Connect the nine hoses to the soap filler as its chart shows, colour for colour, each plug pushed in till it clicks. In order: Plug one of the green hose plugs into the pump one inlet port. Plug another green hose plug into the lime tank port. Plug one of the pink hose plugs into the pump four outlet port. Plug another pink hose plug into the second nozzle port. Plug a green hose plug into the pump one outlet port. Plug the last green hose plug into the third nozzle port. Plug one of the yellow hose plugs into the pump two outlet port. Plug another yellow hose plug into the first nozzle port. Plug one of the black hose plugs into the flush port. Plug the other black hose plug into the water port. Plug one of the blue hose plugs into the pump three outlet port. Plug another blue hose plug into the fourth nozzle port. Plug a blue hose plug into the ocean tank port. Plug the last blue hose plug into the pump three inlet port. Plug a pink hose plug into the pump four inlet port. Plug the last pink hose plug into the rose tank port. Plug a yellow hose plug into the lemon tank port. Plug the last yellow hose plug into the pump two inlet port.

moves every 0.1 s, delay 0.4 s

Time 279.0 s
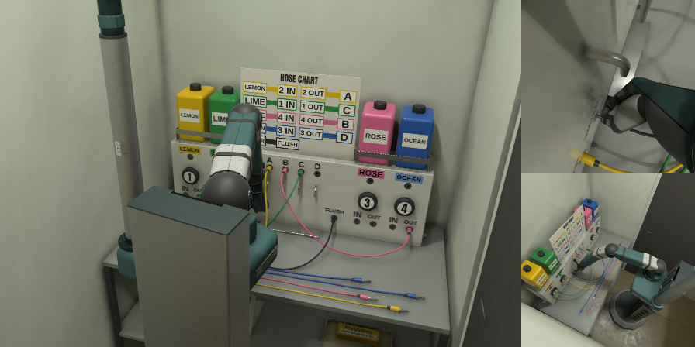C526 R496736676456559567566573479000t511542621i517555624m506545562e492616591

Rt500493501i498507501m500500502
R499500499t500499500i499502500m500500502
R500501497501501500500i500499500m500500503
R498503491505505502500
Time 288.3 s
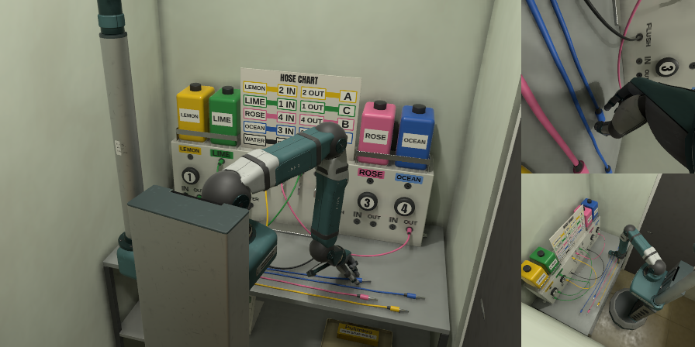C526 R584752586560579489519500598016t516525624i515569625m506543574e549620562

R500502500500500500500t501505500i500495500
R501501500
hold
Rt501505500i501494500
Ri501494500
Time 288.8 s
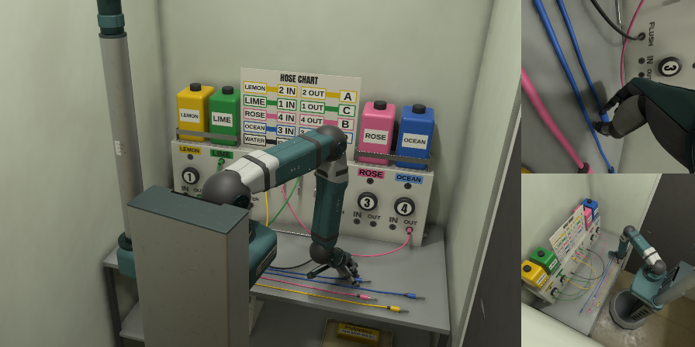C526 R584753586560579489519500598016t514526624i515569625m506543574e549621562

Rt501504500i501494500
Rt501504500i501493499
Rt500504500i501492499
Rt500504500i501494499
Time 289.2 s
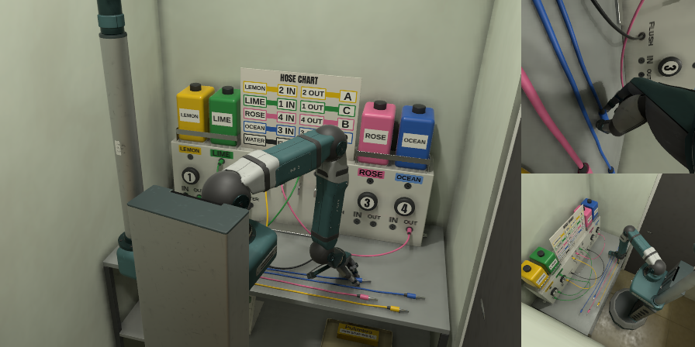C526 R584753586560579489519500598008t515531624i515565626m506543574e549621562

Rt501508497i502489497m500500499
Rt502518493i503480492m500500497
Rt503525489i505473488
Rt503524490m500500497
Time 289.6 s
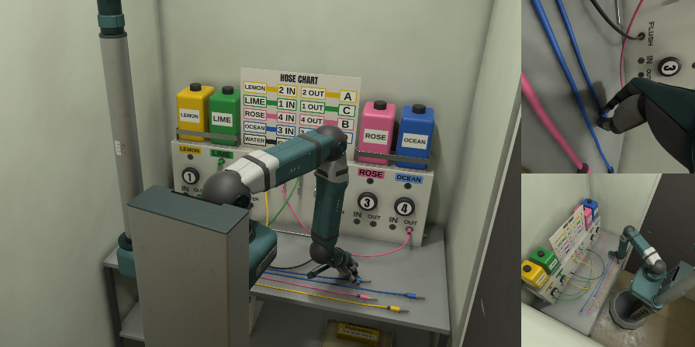C526 R584753586560579489519499598004t515534625i515561626m506543574e549621562

Rt503524490i505473488m500500497
Rm500500497
Rm500500497
hold
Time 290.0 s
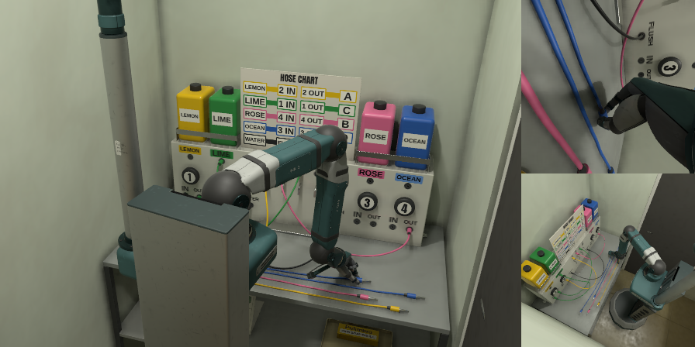C526 R584753586560579489519499598001t515536624i515560626m506544571e549621562

R499500500m500500497
R501493503496497499500
R503485507493493497500m500500497
R505480513490489496500t502517494i503480492m500500497
R506479516488487495500t501510497i501487496
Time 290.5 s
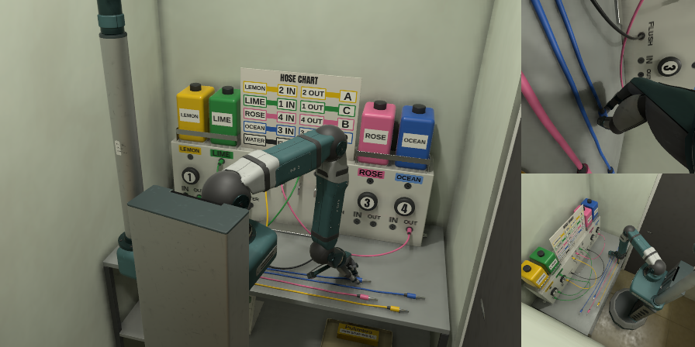C526 R584753586560579489519499598001t515536624i516560626m506544568e549621562

R508481518487485494500m500501498
R508483518487485494500
R507485518488485494500
R507486518488485494500
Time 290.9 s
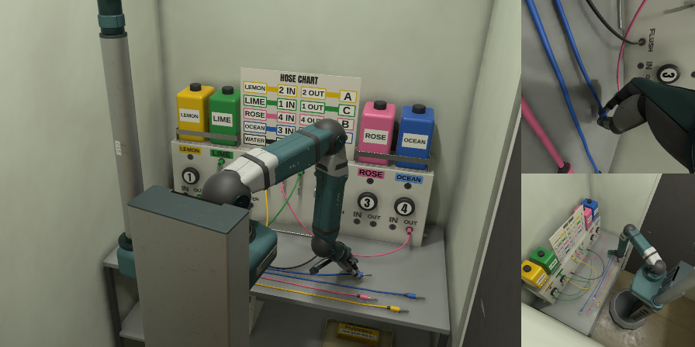C526 R586747590565575488508509599002t515535624i517560626m506544564e546614563

R507489517488485495500
R507491517488485495500
R507493517488485494500
R507494516488485494500
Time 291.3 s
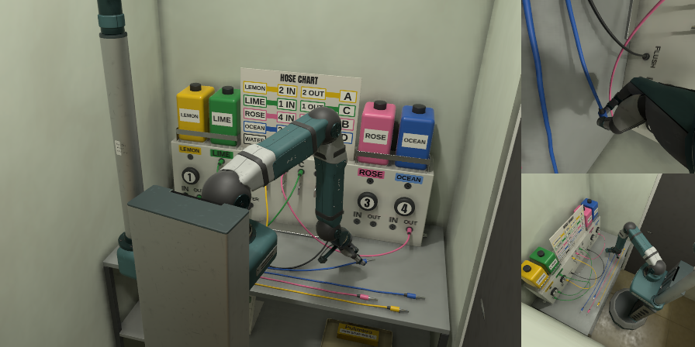C526 R589740597574567490489527596003t515535624i515560626m506545563e543608564

R506496516489485494500
R506497517489485494500
R507499517489484494500t502513496i503485495
R507500517489484494500t501511496i502487495
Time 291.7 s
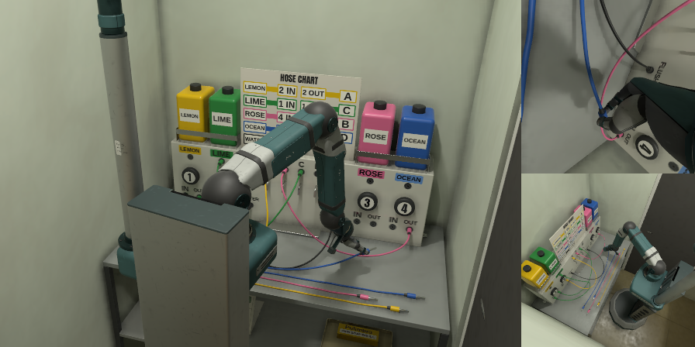C526 R592736604581559496472544585003t515535624i515560626m506545563e541606565

R508501518489484494500t501513496i502485495
R508502519489484494500t501511496i502487495
R508503519490484494500
R508504519491484494500i502487496
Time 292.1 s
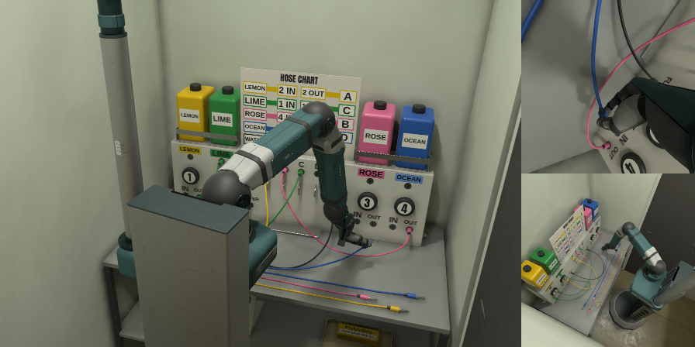C526 R595735611586551506460560569003t516535624i516560626m506545563e540607567

R508505519491483493500
R509505519491483493500
R508506518491484494500
R508505518491484494500
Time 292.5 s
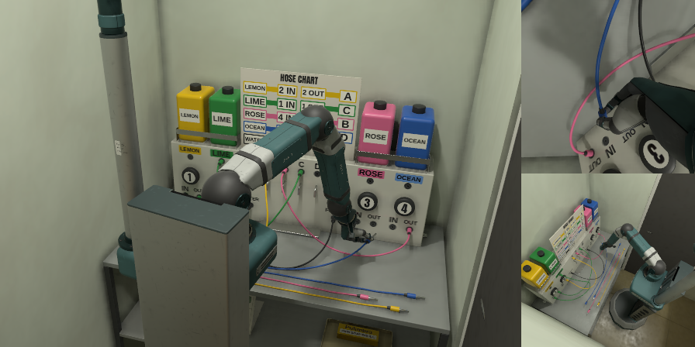C526 R598736619587545519452573549003t516534624i516560626m506545563e540612569

R506504516493486495500
R505502514494490496500
R503500508497494498500
R501500503
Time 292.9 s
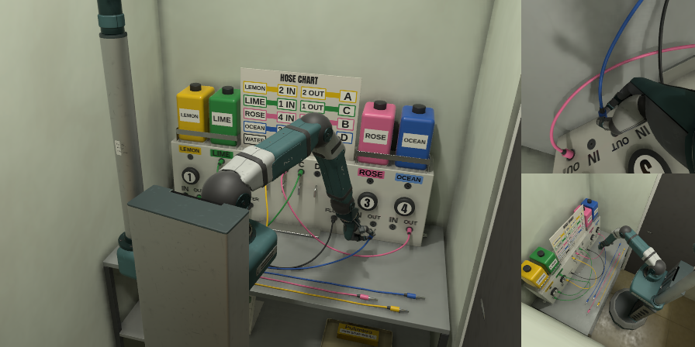C526 R602738628585540533450582527003t516535624i515560626m506545563e540618570

hold
hold
hold
hold
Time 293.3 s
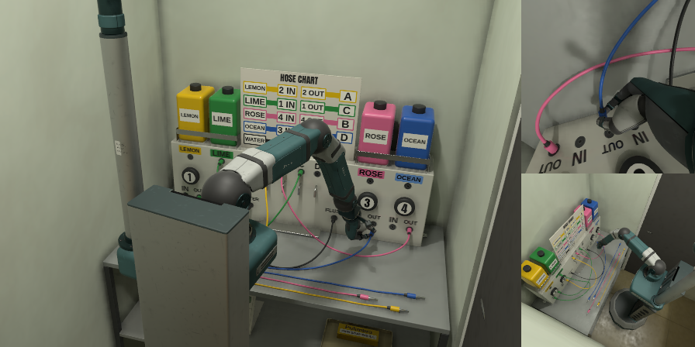C526 R603739633582539541452586515003t516535624i515560626m506545563e539621571

hold
Rt499511497
hold
hold
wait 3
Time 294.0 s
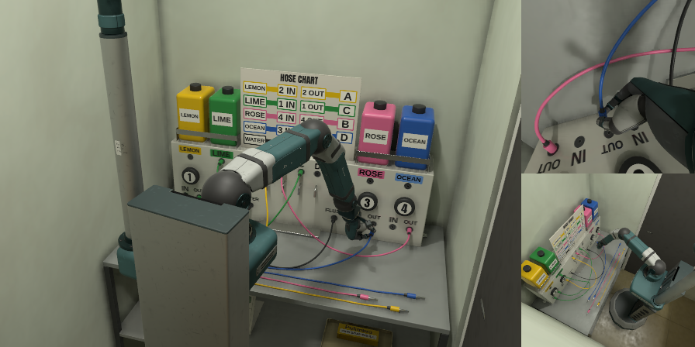C526 R603739633582539541452586515003t516535624i515560626m506545563e539621571

R500498505499497499500t501514496i503483494
R500496508498494497500t501515495i503483493
R501497508
R502499505
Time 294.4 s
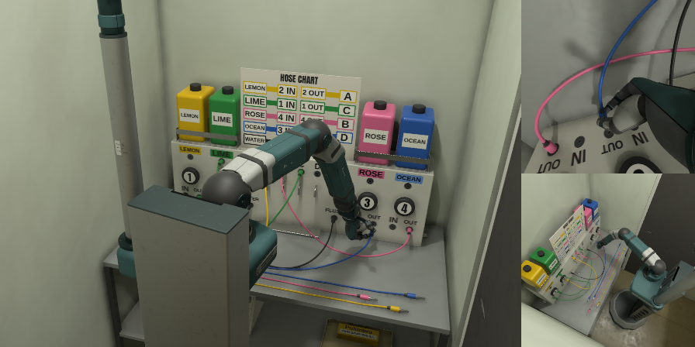C526 R603739633582539541452586515003t515535624i515560626m506545563e539621571

R502500504
R501500504
R501499504
R502499504
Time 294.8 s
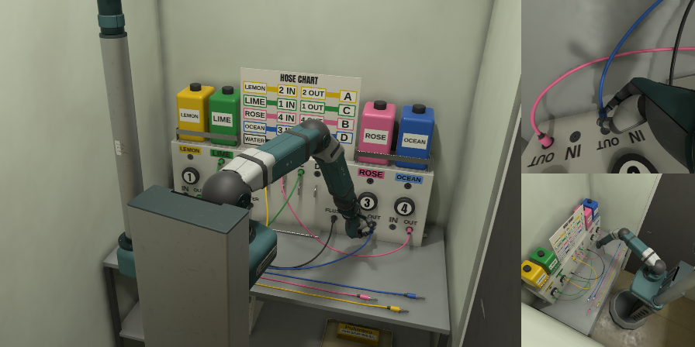C526 R604738636581537545453588511003t515535624i516560625m506545563e539621572

R502499504
R502499504500499500500
hold
hold
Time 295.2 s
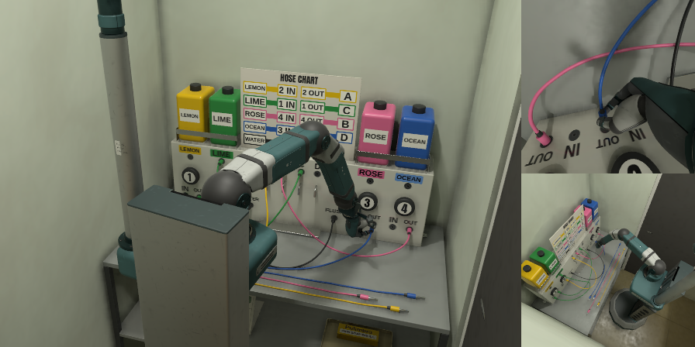C526 R604738637581537545453588511003t515535624i516560625m506545563e539622572

hold
hold
hold
hold
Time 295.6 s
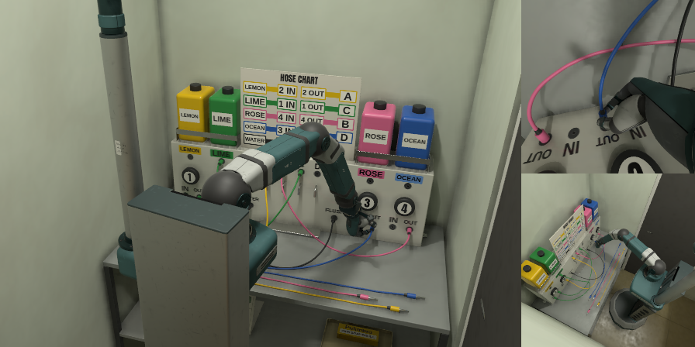C526 R605738638581537546453588511003t515534624i516559625m506545563e539623572

hold
R501501500
R501502501500500500500
R501502501
R501501502
R501500503
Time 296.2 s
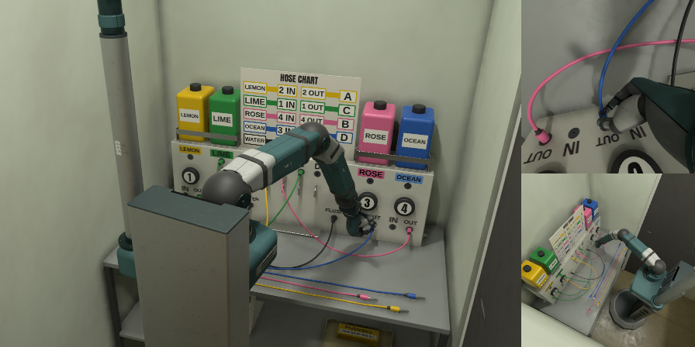C526 R605738638581537546453588511003t515534624i516559625m506545563e539623572

R501499504
R501499504
Rt502519493i504481493
Rt502523491i504478491
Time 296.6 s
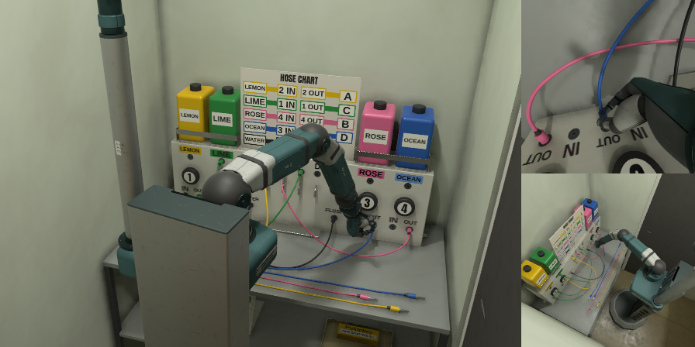C526 R605738639581537546453588511003t515534624i516559625m506545563e539625572

Rt502526489i504474489
Rt502528488i503471486
Rt503531485i504468483
Rt504532484i506466482
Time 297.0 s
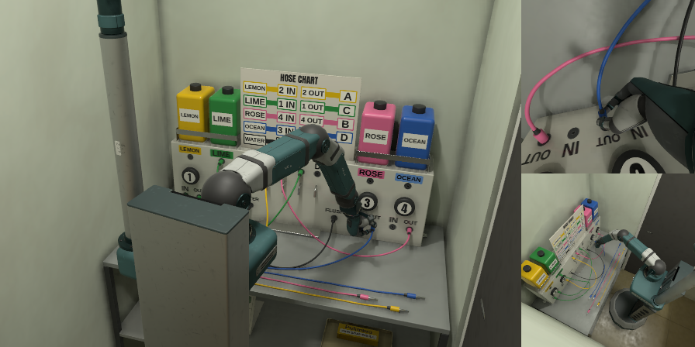C526 R605738639581538546453588511002t516535624i518559626m506545563e539625572

hold
Rt505536481i508462478
R501499503t505538479i508460476
R501498505
